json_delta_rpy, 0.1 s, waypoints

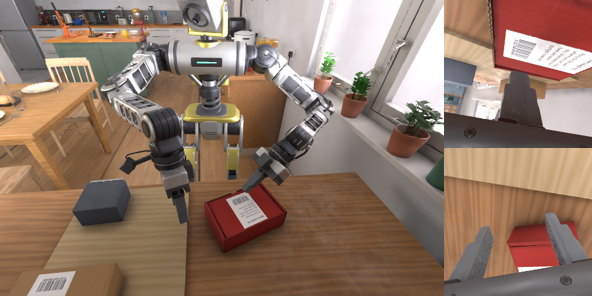R 611 -27 164, 22 11 -97, -87 -43 -24, 60. L 492 145 113, 35 -68 -64, 89 46 0, 0. Base. Camera 910 79 564, -81 -2 -59, -3 100 1

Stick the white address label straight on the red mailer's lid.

{"right": {"position": {"x": -1.0, "y": 0.6, "z": -0.7}}, "left": {"position": {"x": -10.9, "y": 29.7, "z": 20.0}, "rotation": {"roll": -0.1, "pitch": 0.1, "yaw": -0.2}, "grip": 0.23}, "base": {"forward": 0.3, "left": 0.2, "turn_left": 0.0}}
